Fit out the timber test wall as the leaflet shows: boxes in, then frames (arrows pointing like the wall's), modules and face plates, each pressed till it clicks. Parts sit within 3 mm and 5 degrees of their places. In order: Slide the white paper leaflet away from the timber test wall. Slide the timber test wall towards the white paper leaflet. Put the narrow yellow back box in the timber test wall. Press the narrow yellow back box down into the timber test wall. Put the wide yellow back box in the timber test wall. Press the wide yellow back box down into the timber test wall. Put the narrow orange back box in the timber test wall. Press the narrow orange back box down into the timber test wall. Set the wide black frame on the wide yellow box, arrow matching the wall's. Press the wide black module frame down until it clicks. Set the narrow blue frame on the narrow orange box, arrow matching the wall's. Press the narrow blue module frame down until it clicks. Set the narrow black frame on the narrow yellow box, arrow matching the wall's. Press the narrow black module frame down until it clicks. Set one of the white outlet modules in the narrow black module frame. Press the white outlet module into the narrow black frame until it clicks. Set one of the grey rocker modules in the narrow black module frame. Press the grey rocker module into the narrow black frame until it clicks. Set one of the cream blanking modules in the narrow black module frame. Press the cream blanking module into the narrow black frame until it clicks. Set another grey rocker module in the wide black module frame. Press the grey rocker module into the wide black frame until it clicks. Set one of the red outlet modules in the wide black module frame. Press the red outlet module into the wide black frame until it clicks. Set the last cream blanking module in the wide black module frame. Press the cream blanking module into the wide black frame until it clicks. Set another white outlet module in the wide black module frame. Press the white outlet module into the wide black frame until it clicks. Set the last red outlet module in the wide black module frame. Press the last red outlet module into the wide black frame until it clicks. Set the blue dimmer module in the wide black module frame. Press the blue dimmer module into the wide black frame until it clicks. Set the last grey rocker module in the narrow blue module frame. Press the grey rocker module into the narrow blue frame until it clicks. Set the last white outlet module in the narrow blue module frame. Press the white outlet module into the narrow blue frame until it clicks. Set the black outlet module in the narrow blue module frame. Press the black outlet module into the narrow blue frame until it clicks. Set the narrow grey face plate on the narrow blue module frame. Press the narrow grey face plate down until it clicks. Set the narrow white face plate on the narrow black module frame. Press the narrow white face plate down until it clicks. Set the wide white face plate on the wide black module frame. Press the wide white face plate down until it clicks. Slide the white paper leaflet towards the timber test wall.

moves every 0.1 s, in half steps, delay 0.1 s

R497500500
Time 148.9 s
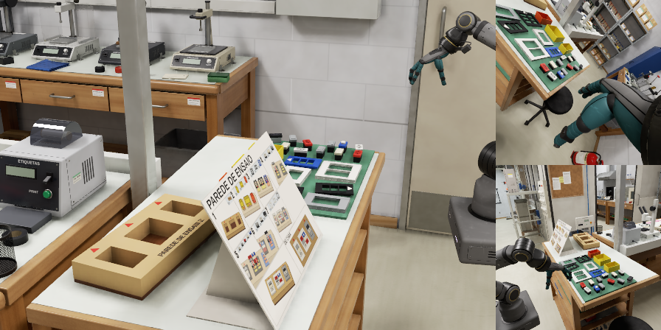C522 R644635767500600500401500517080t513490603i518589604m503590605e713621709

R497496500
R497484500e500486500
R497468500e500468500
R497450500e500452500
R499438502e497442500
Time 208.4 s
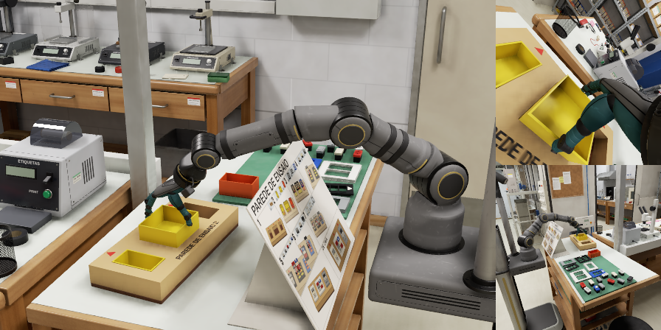C522 R451672597503600506408501540080t514483599i518592603m503592603e551608581

R501528508
R502530510498502499500t497505502
R502530510
R501530508
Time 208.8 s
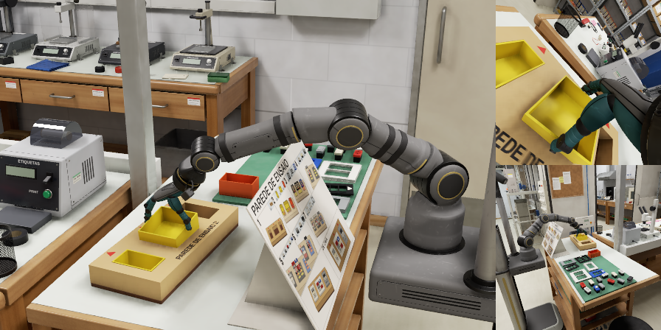C522 R451675597503600504408501540080t515482599i518592602m503592603e550609581

R501530508
R501530508t498510503i499492503
hold
hold
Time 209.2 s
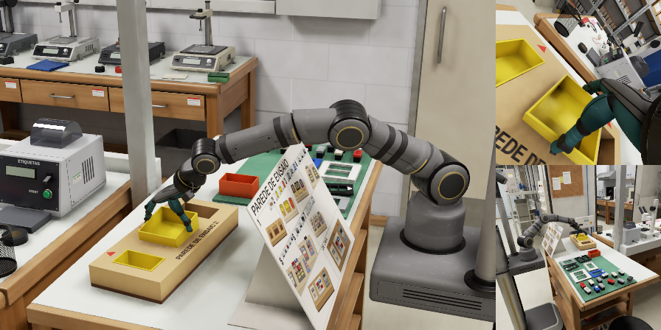C522 R451676597502600504409501541080t515482599i518594601m503592603e550609581

hold
R499508507
R499492507
R499474507501500498500
R499460507504500501500
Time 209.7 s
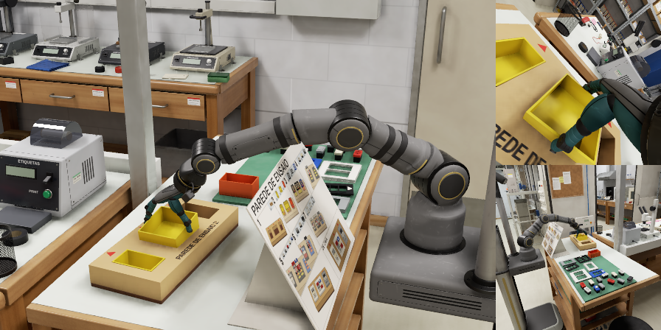C522 R451675597503600504409502541080t515483600i518595601m503593603e550608581

R501456506507500504500
R500462503509500505500
R502474501507500504500
R502486501506500502500t500507502i500490504
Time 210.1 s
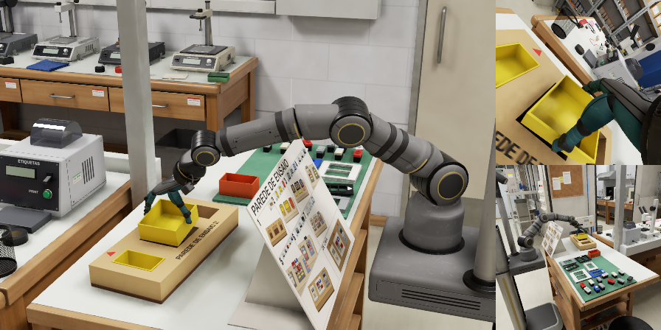C522 R451669598502600507409499541080t514484600i518595601m503593603e552606580

R502492501504500501500
hold
hold
Rt500505502i499489504m500495501
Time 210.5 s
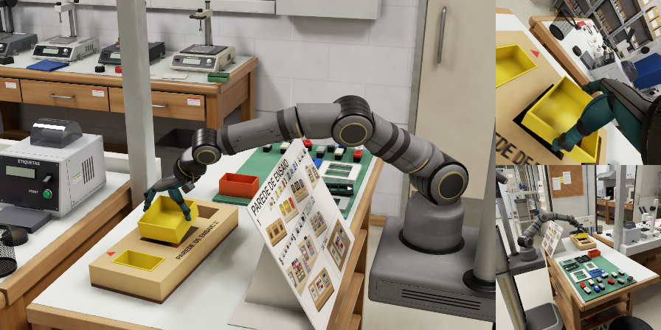C522 R451668598501599510409497540080t514485600i518595601m503594603e552606580

hold
hold
R500496503492500504500
R502496504484500507500
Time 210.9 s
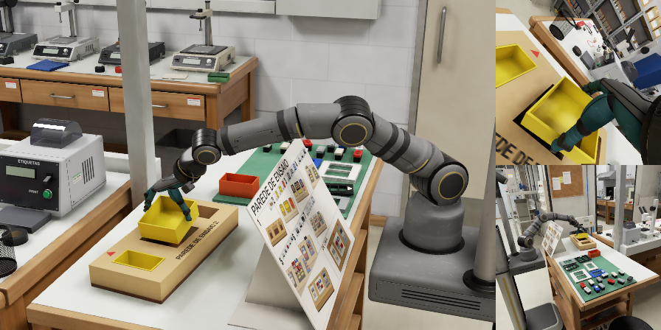C522 R451668598501599510409497540080t514483600i518594602m503593603e552606580

R503498505477502509500
R505502507476502511500
R505502504478502508500
R502502504482500506500
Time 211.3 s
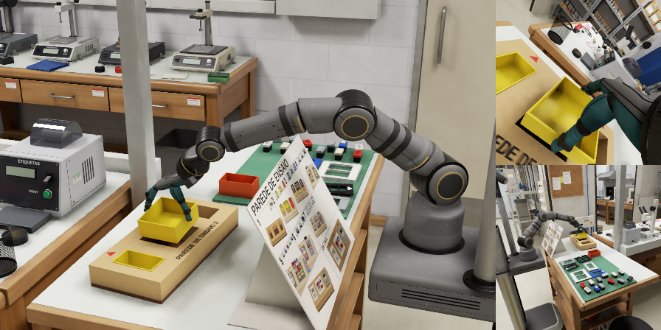C522 R451668598496600497409497542080t514483600i518594602m503593603e554603583

R502502504488500505500
R503502503492500504500
hold
hold
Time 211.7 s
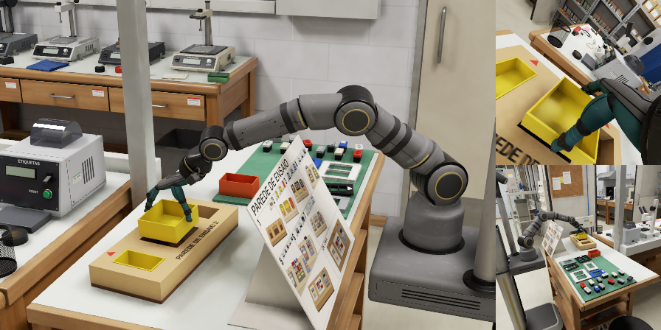C522 R451669598493599491409497542080t514483600i518594602m503593603e555602585

hold
hold
R502498501501498508500t501507502i499491503m500497501
R503498500501496514500
R503500500503498515500
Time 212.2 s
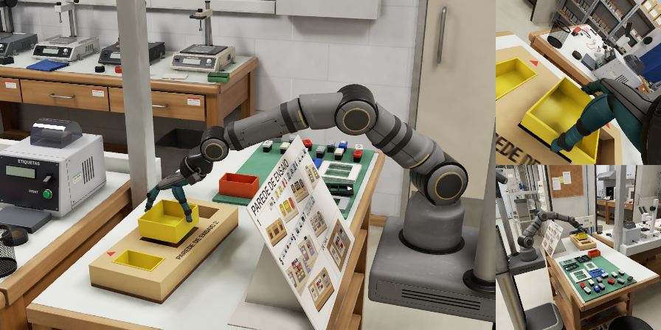C522 R451669598491599491409496542080t515484600i518594602m503593603e555601585

R503504500
R502508501
R500510503t498506501i500490503m501496500
R502508501
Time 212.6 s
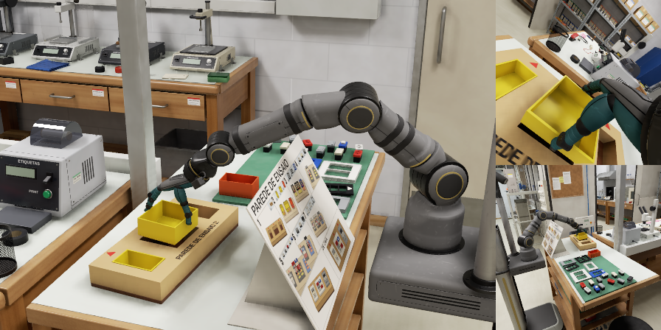C522 R451670598486599492409490541080t516484600i517595602m503593603e556600584

R502506501
R501504498497498500500
R503502497
R503504500494500498500
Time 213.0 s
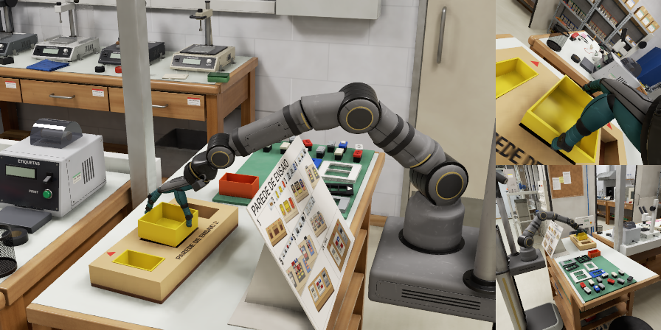C522 R452671597486599492409491541080t515485600i518595601m503593603e556600584

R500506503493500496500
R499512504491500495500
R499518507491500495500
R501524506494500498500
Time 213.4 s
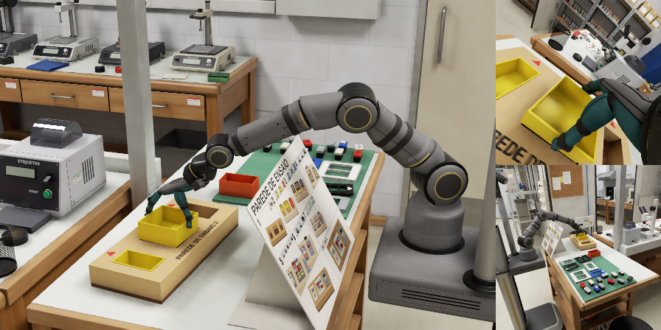C522 R452673597488599488409494541080t515485600i518595601m503593603e555601587

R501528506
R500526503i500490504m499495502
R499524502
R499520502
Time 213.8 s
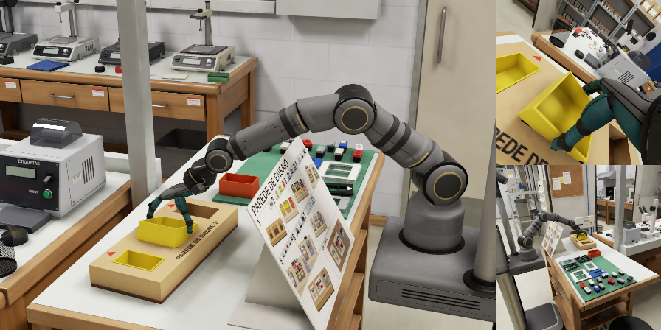C522 R452677598488598486409495541080t515485600i517595601m503593604e554602588

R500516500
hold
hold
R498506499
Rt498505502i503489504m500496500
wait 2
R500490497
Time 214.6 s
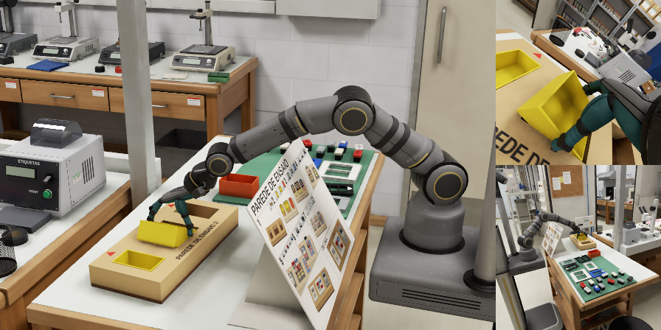C522 R452678598488598486409495541080t514483600i517595602m503593603e554603588

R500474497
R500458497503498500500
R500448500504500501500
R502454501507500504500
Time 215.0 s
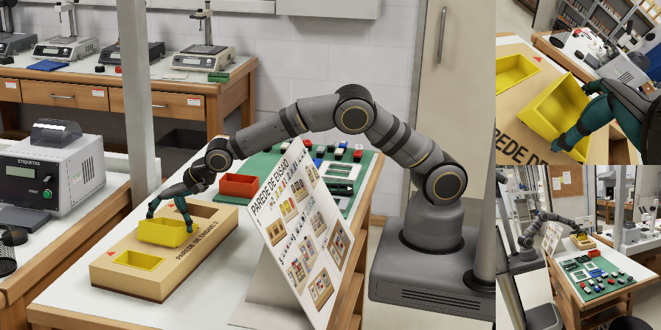C522 R451674598488598487409495541080t514484600i519594602m503593603e554602587

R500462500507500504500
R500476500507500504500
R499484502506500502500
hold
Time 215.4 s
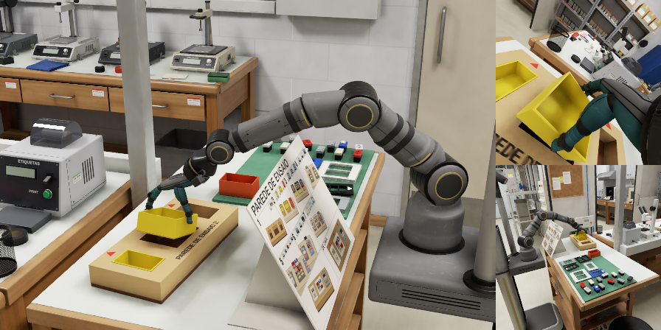C522 R452669598487599490409492541080t514483600i519594602m503593603e556600585

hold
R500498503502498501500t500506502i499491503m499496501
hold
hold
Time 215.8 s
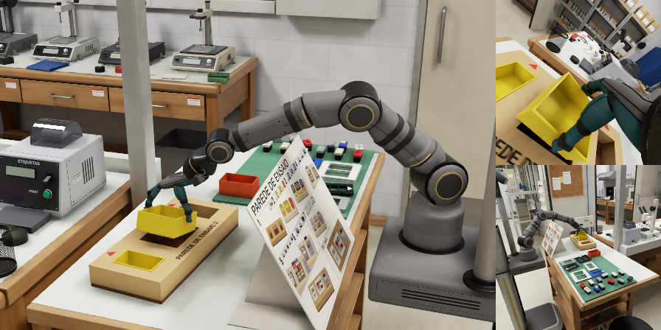C522 R451668598486599492409490540080t514484600i518594602m503593603e557599585

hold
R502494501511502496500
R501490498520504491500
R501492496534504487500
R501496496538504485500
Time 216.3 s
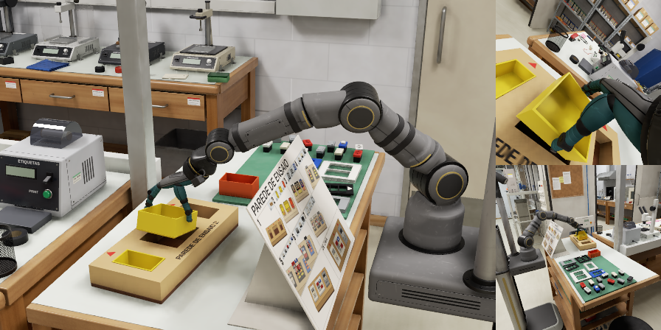C522 R452667598489599498409490541080t514484600i518594602m503593603e556601581

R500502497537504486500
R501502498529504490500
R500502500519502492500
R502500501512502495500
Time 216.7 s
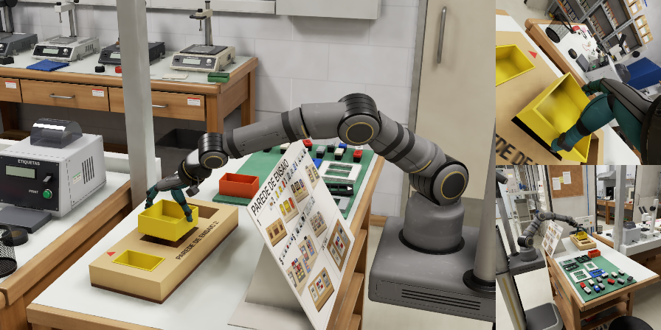C522 R452668598496598517409489541080t515484600i518594602m503593603e554605575

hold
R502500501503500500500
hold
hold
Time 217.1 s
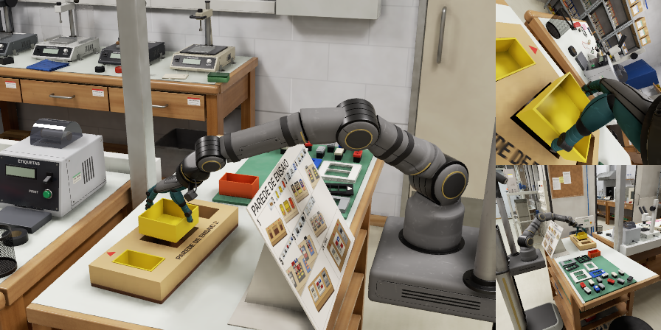C522 R452668598498598521409490541080t515484600i518594602m503593603e554606574

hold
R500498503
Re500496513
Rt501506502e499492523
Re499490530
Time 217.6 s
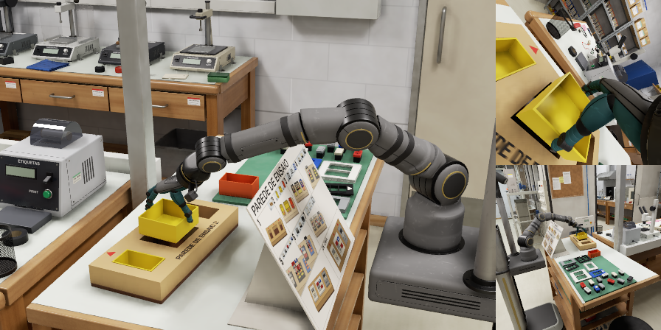C522 R452668598498598521409489540080t515484600i518594602m503593603e554605575

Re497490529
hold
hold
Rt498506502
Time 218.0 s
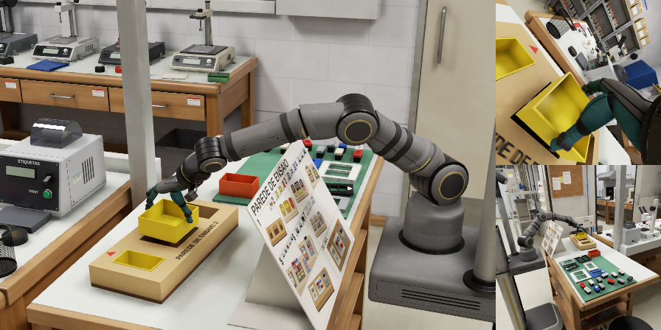C522 R452668598498598521409489540080t516483600i518594602m503593603e554604578

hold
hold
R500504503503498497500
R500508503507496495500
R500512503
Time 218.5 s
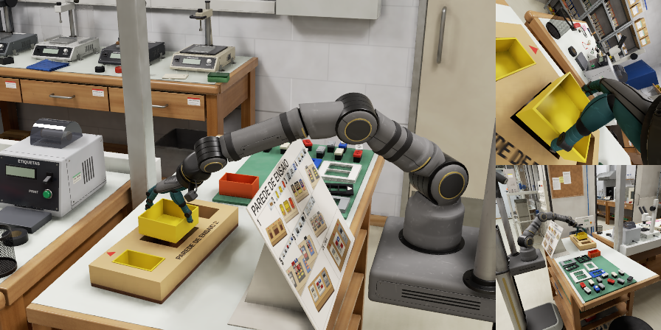C522 R452668598498598522409490540080t515483600i518594602m503593603e553605579

R500512503
R502510501
hold
R501502498498500499500
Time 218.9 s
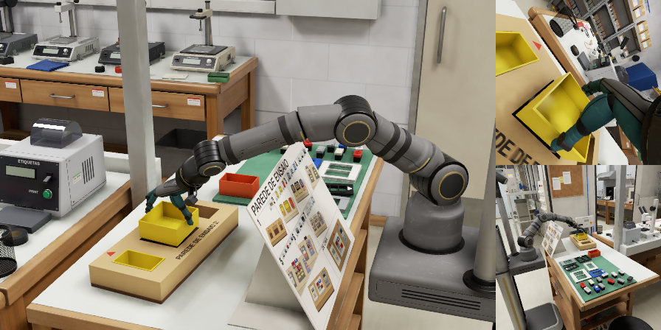C522 R452670598500597524408490538080t515483600i518594602m503593603e553605578

R503502497
R501504498494500498500
R502508501491500498500
R499512504490500497500
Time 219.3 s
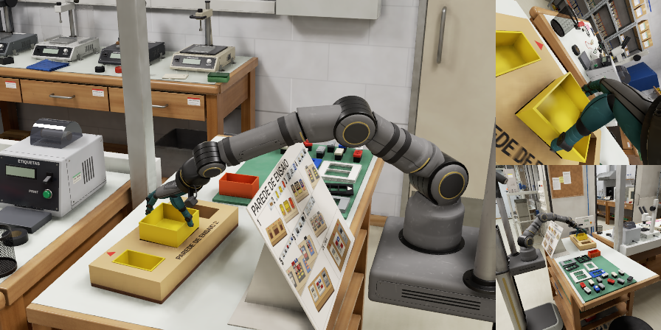C522 R452671597500597523408491539080t515483600i518594602m503593603e553606578

R499518507493500496500
R499524507494500498500
R500528503
R500530500
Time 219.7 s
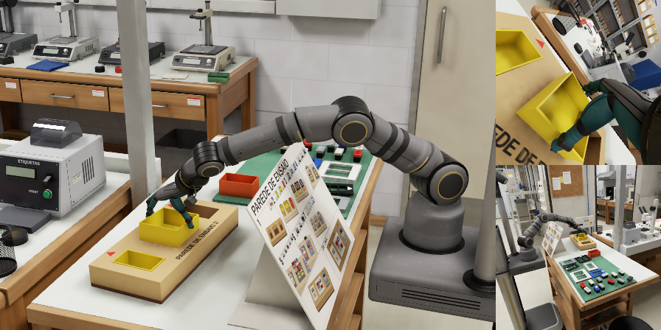C522 R452674599502598519408494539080t514483600i517594602m502593604e552607581

R498528499
R497530497
R498530499
R498530499t500508502i501489504m502497500
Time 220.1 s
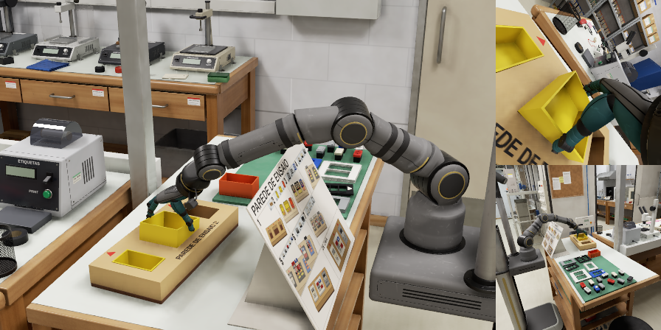C522 R452675599501598518408493539080t512483600i516595601m502593603e551607580

R498528499
hold
hold
R500516500
R500508500501500498500
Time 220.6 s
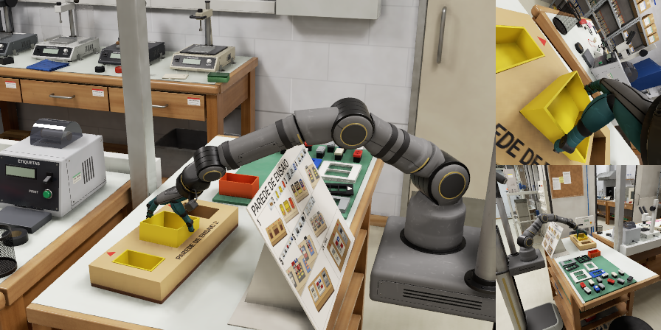C522 R452676598500598518408493539080t511485600i514596600m503593603e551608580

R502500501500500500500
R502494501
R500490500503500497500
R498486499505500497500
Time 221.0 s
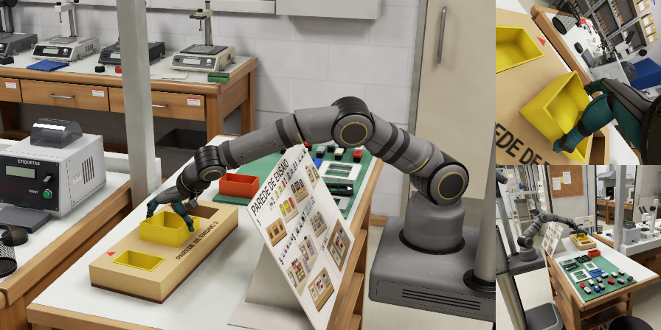C522 R452675598500598518409493540080t512485600i516596601m504594603e552606580

R498484499509500495500
R500484500509500495500
R502488501
R500492503505500497500
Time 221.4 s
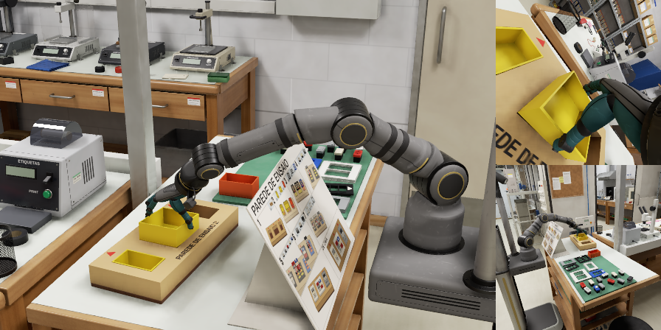C522 R452673598503597522408494540080t513485600i517596601m504594603e552607579

R500494503
hold
hold
hold
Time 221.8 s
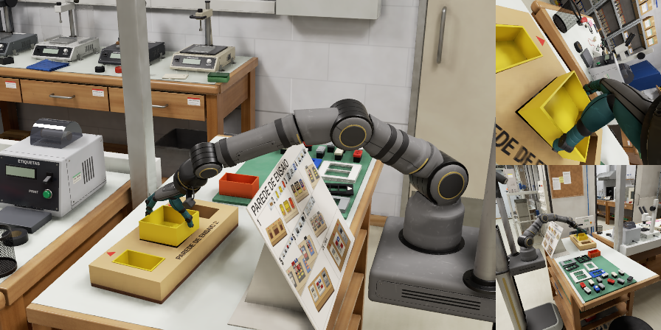C522 R452672598504597524408494539080t513485600i517596601m504594603e551608579

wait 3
Ri499489504
hold
hold
R502502501
R500504500
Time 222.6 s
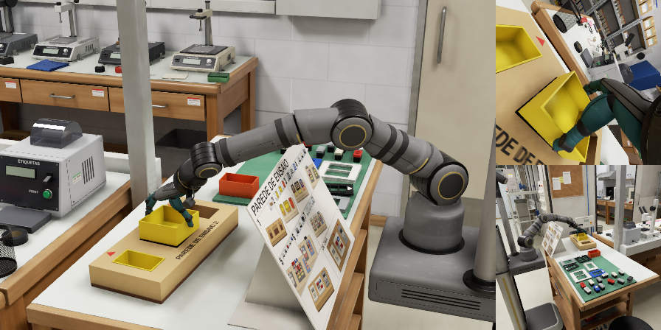C522 R452672598504597524408494539080t513485600i516596601m504594603e551608579

R500506500502500501500
R500508500
R501512498504500501500
R501514498504500501500
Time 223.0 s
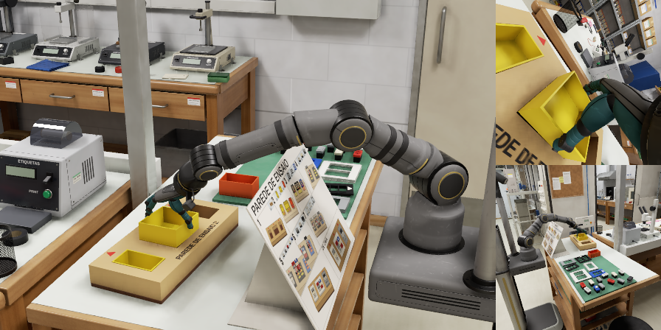C522 R452674598504597525408493539080t513485600i516596601m504594603e551608578

R501516498
R500516500499498502500
R500516503490498502500
R502514504482498506500
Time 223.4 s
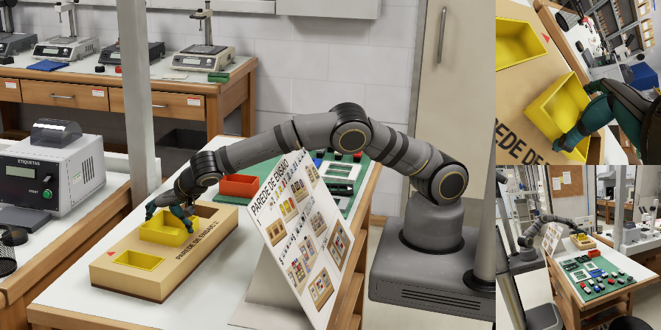C522 R452677598503597525408493539080t513485600i516596601m504594603e551609578

R503512505478500508500
R502510504478500508500
R502506504478498508500t498507502m502496501
R501504506479498506500
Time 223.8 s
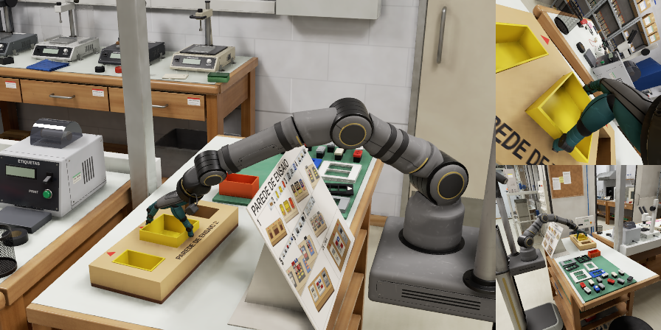C522 R452678598499599514408493539080t513485600i516596601m504594603e552607581

hold
hold
hold
hold
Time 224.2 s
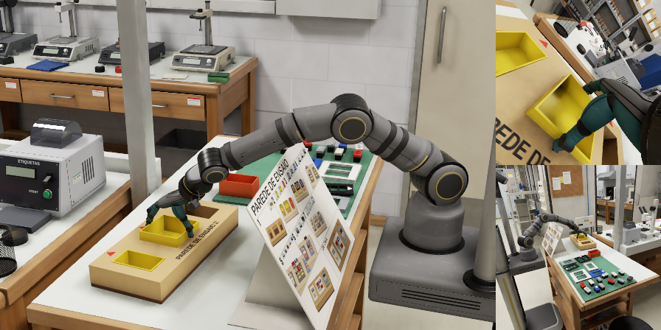C522 R452679598497600508408494539080t513484600i517596601m505593603e552606583

Rt499503501i499495502m500498500
R500498503t499500500i500499500m499500500
Rt500499499i500501499m500501499
Rt499498499i500501499m500502499
Rt497498499i500502499m501502499
R502498501t499497498i500503498m500503498
Rt499498499i500503498m500503498
